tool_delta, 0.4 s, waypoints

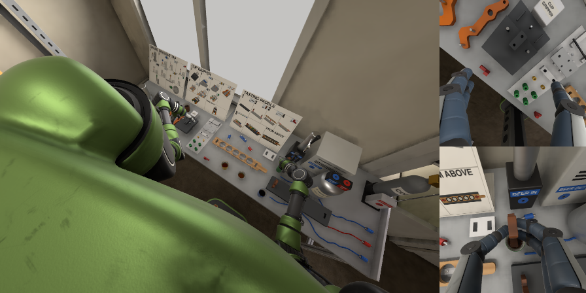R 415 850 324, 41 77 49, 80 -4 -59, 7, tips 0 -12 145, 12 12 146, -12 11 147. L -253 834 605, 0 100 5, 100 0 9, 126, tips 0 75 145, 12 -74 147, -12 -74 147. Base. Camera 990, 0 89 45, 100 0 0

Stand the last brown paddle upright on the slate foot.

R421661469499500500493t500514494i500489495m500489495 L500500500500500500500 B500500500
